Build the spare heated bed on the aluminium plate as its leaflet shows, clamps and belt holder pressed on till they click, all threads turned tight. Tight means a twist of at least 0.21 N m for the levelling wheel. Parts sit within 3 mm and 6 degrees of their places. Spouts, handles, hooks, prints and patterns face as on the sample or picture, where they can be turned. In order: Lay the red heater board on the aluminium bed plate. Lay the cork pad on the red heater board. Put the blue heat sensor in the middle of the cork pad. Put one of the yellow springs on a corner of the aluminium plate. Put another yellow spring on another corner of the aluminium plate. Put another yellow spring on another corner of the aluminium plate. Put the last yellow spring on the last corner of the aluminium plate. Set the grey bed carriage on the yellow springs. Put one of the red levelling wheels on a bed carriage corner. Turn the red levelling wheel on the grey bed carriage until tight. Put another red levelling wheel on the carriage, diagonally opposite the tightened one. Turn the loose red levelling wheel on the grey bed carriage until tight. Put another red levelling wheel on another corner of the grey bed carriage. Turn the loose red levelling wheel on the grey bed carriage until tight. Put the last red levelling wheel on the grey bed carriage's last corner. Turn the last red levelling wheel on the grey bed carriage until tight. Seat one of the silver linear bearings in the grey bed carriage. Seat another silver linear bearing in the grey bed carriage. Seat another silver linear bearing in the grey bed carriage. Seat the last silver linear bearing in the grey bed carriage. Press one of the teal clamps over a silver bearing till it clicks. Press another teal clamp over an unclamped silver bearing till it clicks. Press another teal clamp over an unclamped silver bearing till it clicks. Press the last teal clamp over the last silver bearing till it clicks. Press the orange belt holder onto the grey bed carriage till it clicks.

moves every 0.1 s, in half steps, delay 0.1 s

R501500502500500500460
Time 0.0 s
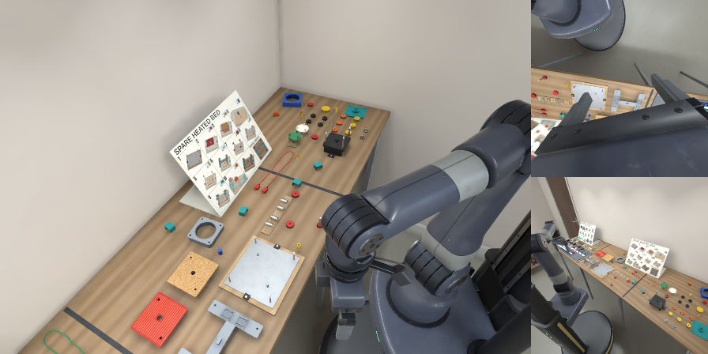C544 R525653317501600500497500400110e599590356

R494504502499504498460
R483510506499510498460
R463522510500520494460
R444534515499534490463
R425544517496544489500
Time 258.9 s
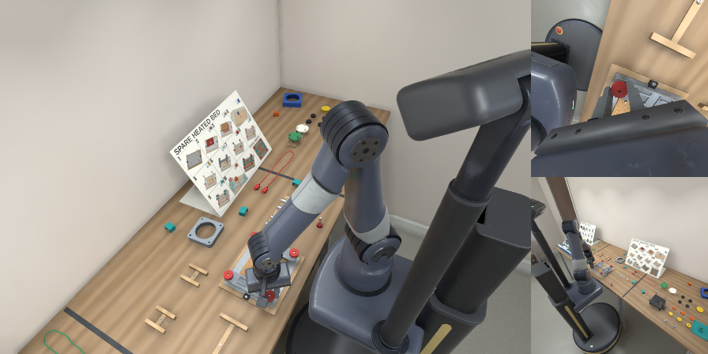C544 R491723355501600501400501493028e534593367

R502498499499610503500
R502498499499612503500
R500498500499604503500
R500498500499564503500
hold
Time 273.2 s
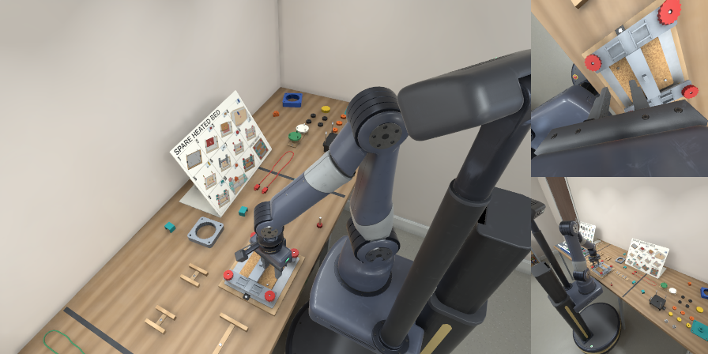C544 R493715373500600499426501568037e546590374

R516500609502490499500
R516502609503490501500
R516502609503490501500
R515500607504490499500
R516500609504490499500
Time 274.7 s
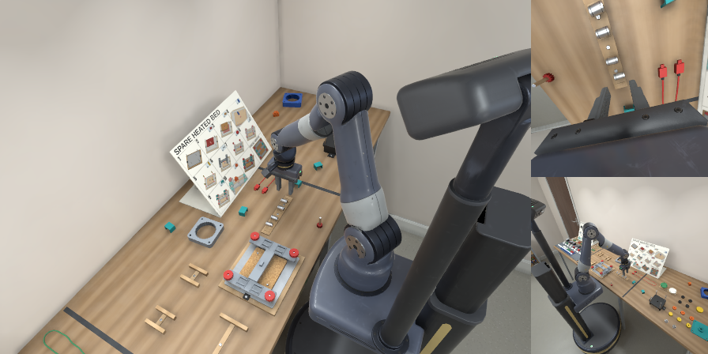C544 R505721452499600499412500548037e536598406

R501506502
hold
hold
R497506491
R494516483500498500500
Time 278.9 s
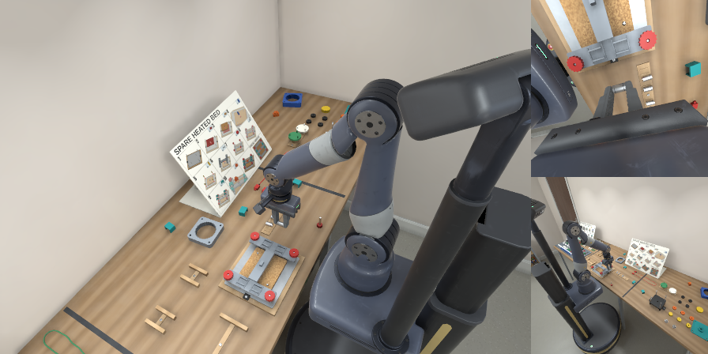C544 R500713406500600501412500548024e548590379

R496524444
R496524470
R498516488
hold
hold
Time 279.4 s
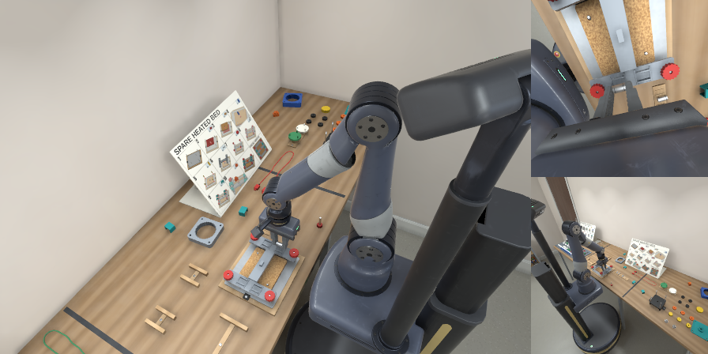C544 R499718393500600500412500548024e545590378

hold
hold
hold
R501502502
hold
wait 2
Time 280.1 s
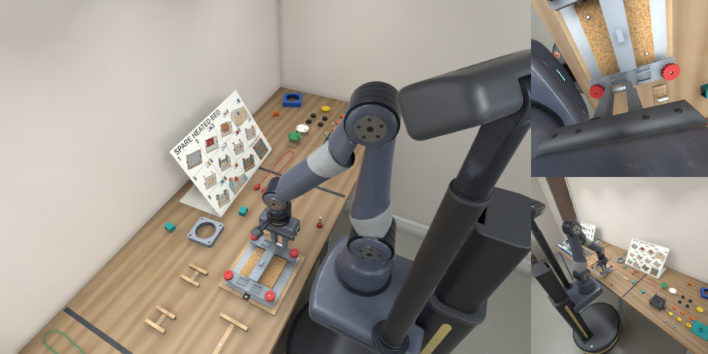C544 R499718394500600500412500548024e545590378

R500504500
R499508498
R499510498500502500500
R499508498
R500508500
R502508499
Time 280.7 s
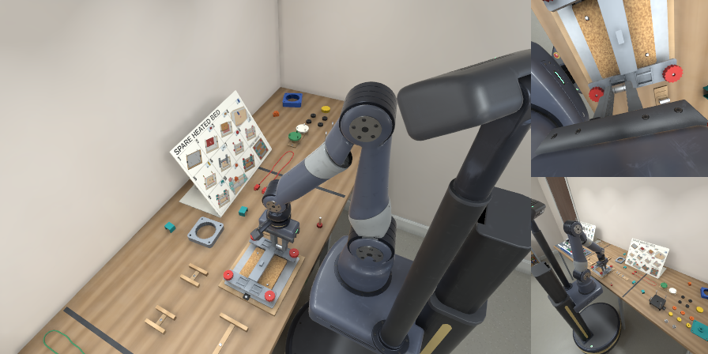C544 R499720393500600500413500549024e543591379

R502508499
R500506500
hold
R501500502
hold
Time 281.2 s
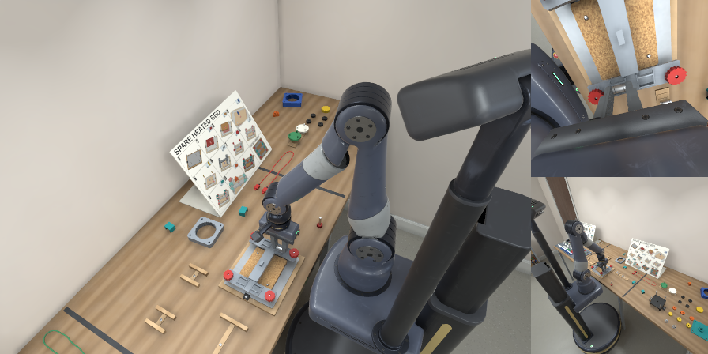C544 R499722393500600500413500549024e541591379

hold
R501500502499500498510
R500500500499500498507
R500500500
hold
R503498501
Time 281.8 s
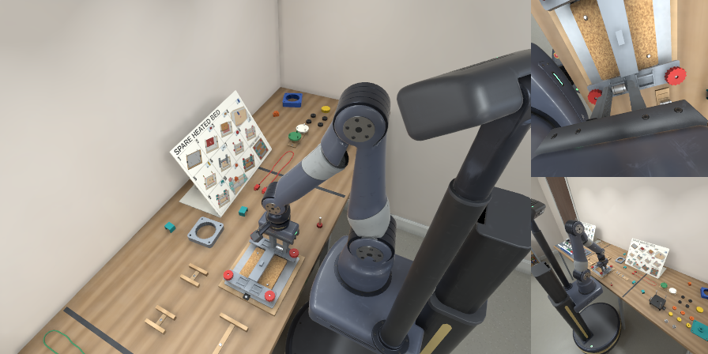C544 R499722393501600500413501549031e540591379

R501486504
R502474512500500500506
R503468539
R504470568
R502480588
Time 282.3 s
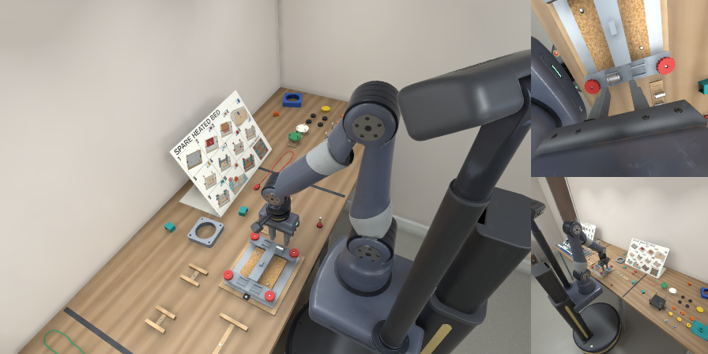C544 R499717399501600500413501549037e545591379

R504490598500498500500
R506498604
R504502604503498501500
R504506604
R505510602
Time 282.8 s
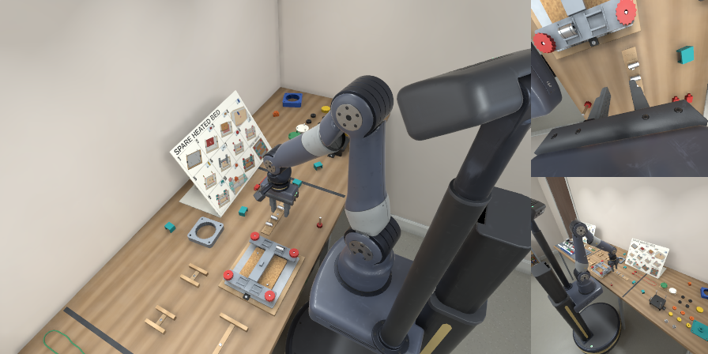C544 R500715426500600499412500548037e542592388

R503518590
R502528575
R503532546
R501530521
R500518506502498499500
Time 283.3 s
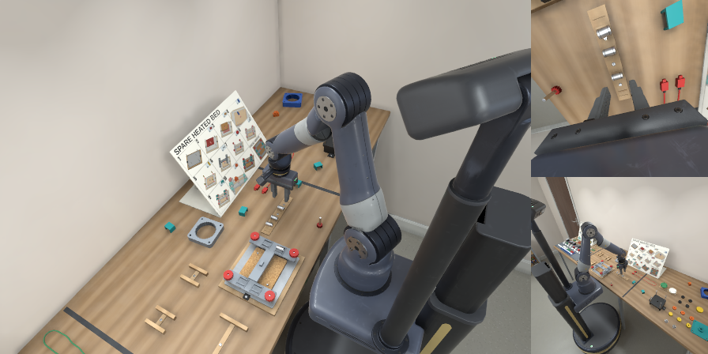C544 R501722444500600499412500548037e535597402

hold
hold
hold
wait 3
R501498497
hold
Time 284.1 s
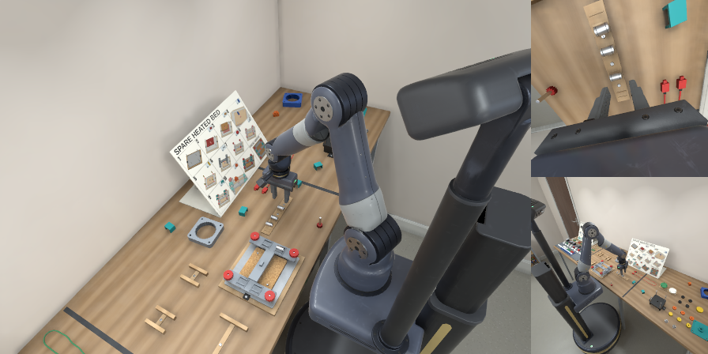C544 R501723445500600500412500547037e534598404

hold
hold
R502508493500502500500
R502518487
R500530487500502500500
R500538494
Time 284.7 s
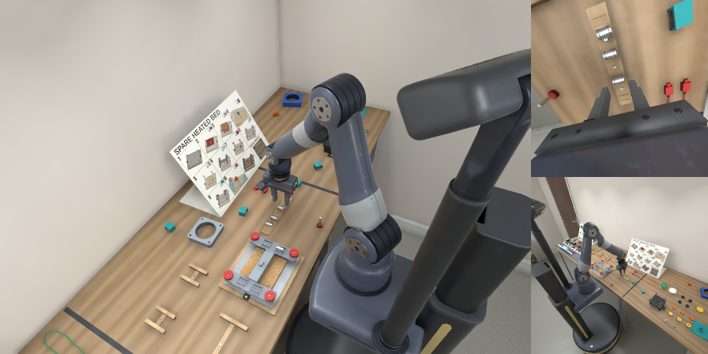C544 R501726443500600500412500548037e533598404

R501532497
R502518499
R502508499
hold
hold
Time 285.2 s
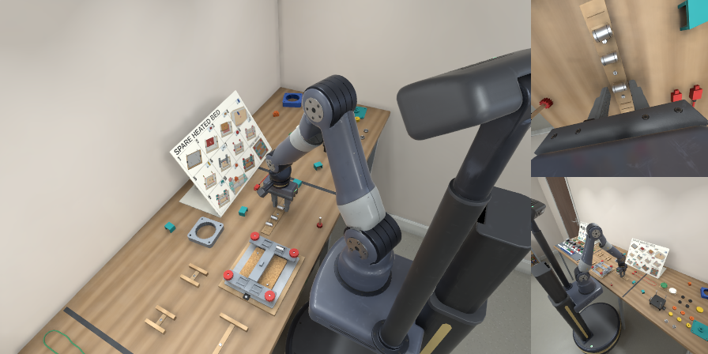C544 R501732442500600500412500548037e529601408

R500498500500500500493
hold
R500500500500500500493
R500500500500500500493
R500500500500500500493
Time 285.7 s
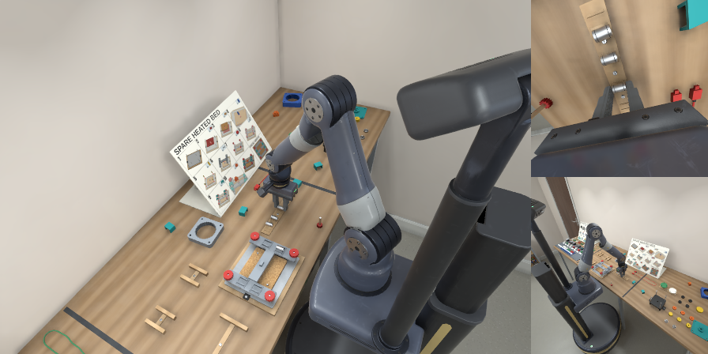C544 R501732442500600500412500548024e529601408

hold
hold
R502498499500500500493
R502498499500500500504
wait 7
R500484500
R501466497
R499442492
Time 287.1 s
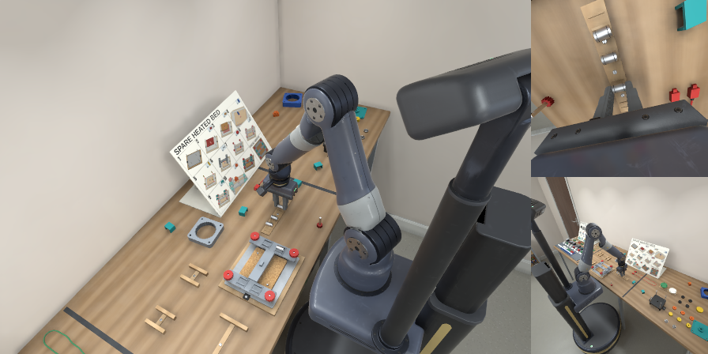C544 R501729442500600500412500548024e530601407

R495426480
R488430453
R482448428
R476470411498500501500
R474486405
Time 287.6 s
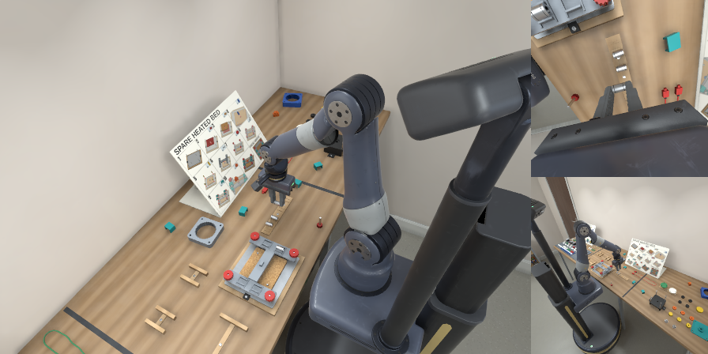C544 R497713430500600501412500548024e539593392

R473498402
R473506402
R475512409
R480518422
R486526446
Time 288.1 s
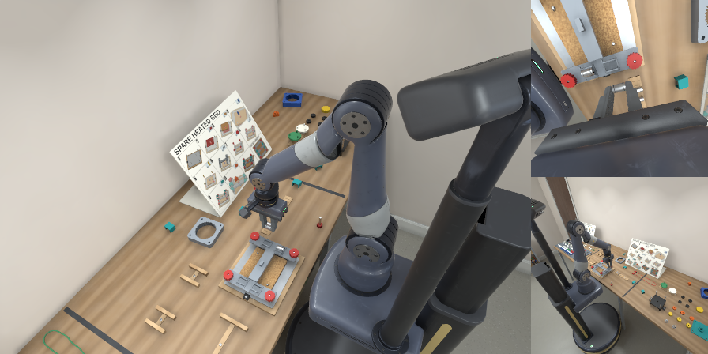C544 R490714405501600501412500548024e541591382

R492526471
R497516491
R499506498
hold
hold
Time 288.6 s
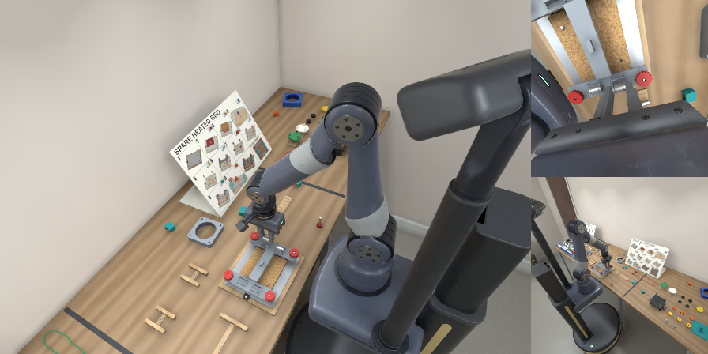C544 R489718399500600500412500548024e537592382

R500504500
R500508500
R500510500
R500510500500502500500
R502510499
R502508499
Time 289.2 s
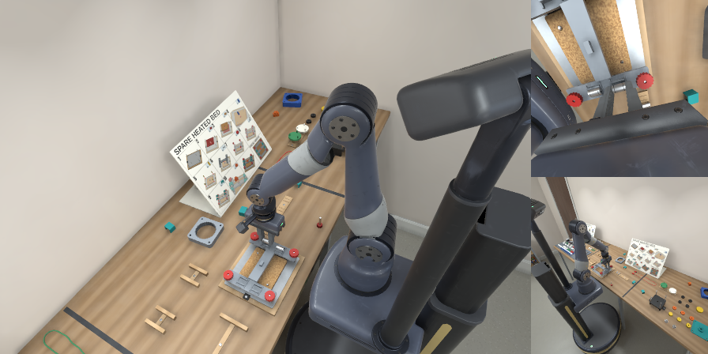C544 R489721399500600500413500549024e534593382

R500506500
R500504500
R500502500
hold
hold
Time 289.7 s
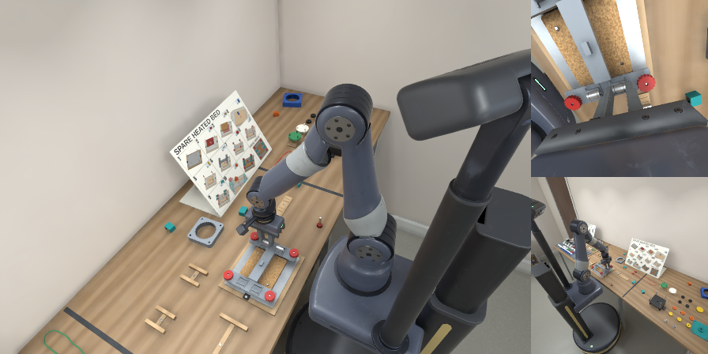C544 R489722399501600500413501549024e533593383

R503500501500500500510
R503500501500500500507
R500500500
R500500500
R501492502
R503480503
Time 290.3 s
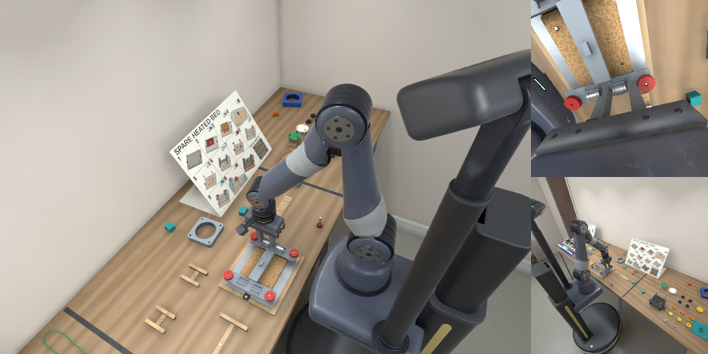C544 R488722399501600500413501549031e533593383

R504472518500500500506
R508468544
R512472568
R516484583500498500500
R517496593
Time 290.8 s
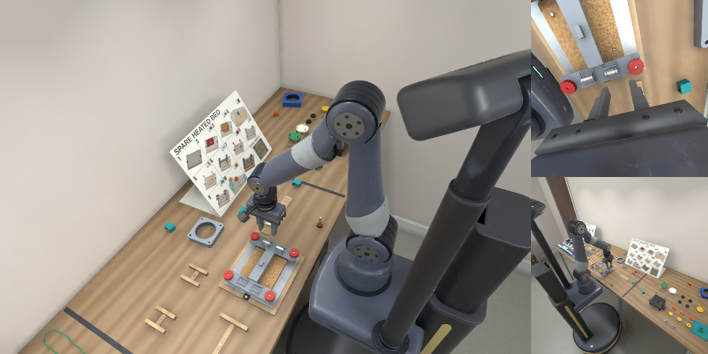C544 R490716407501600500413501549037e538592383

R518504595
R515514588
R512526572
R509534552
R506532525503500501500
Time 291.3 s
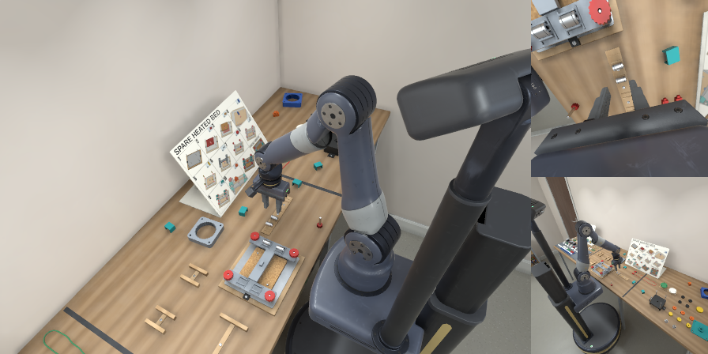C544 R494718431500600499412501548037e535595394

R503522508
hold
R500502500
hold
hold
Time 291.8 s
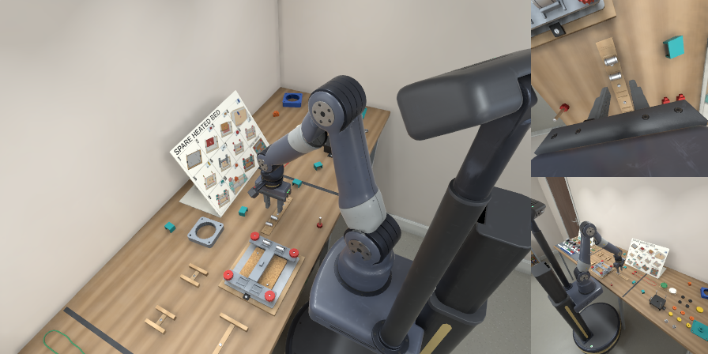C544 R495723434500600500412500548037e532597399

R501506491
R501516485
R502530487
R501538491
R501532496
R499520498
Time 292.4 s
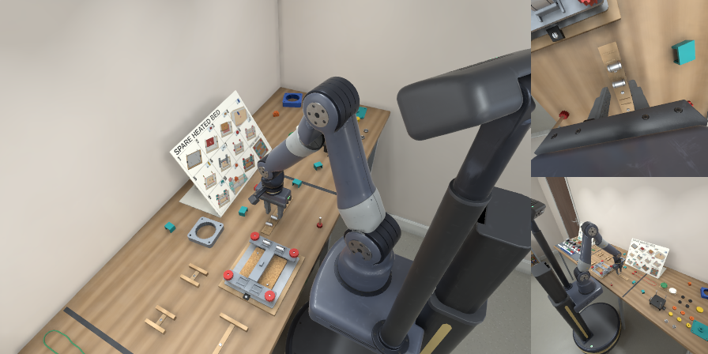C544 R495729431500600500412500548037e528599401

hold
hold
R502498499500500500493
hold
hold
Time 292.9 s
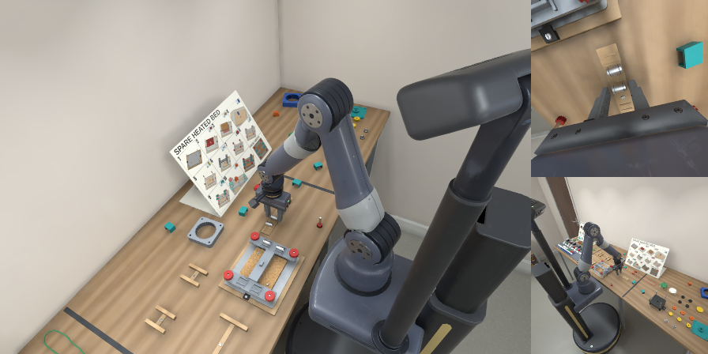C544 R494732431500600500412500548034e526600402

R500500500500500500493
hold
R500500500500500500493
hold
hold
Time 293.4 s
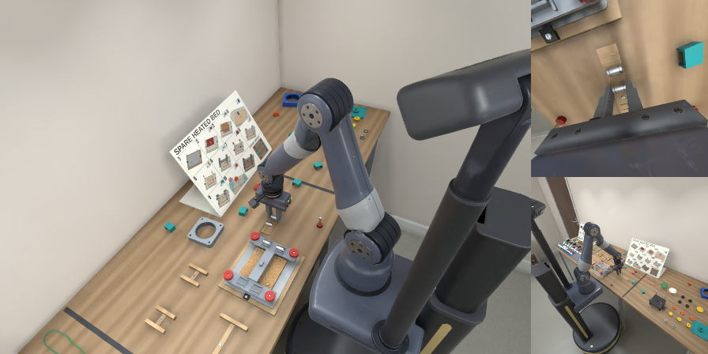C544 R494732431500600500412500548024e526600402

R502500499500500500504
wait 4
R500484500
R500466500
R497440492
R495424480
R486430454
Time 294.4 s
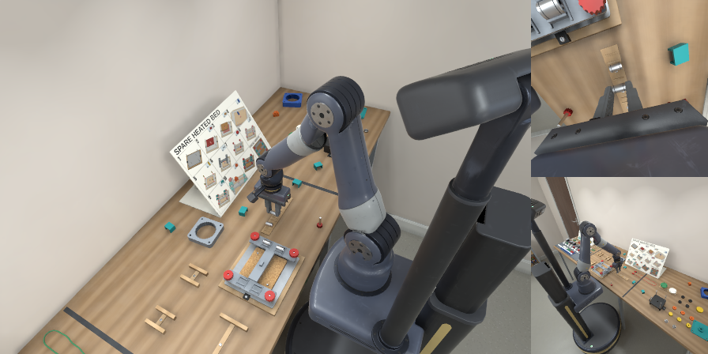C544 R494722430500600500412500548024e531597398

R475446426498500501500
R467470410
R465488404
R464496400
R464500400
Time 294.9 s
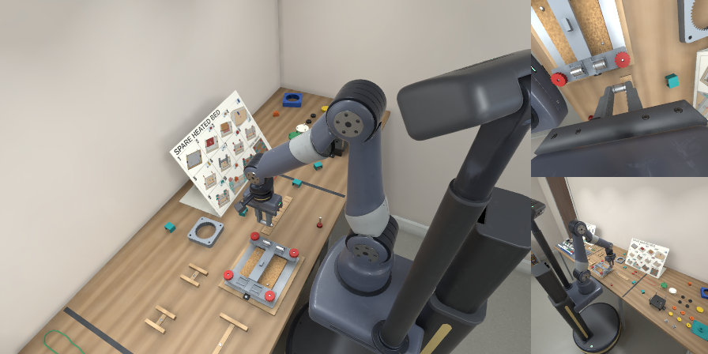C544 R486712409500600500412500548024e538592384

R464502400
R463502398
R464502400
R467506403
R469514409
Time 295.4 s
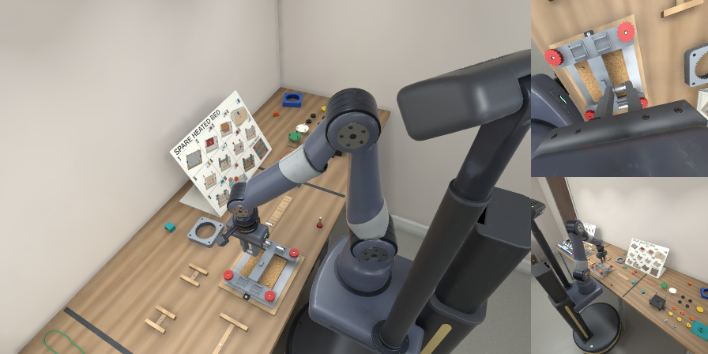C544 R476712382500600501412500548024e535592377

R471520421
R480524448
R488526472
R497516491
R501506497
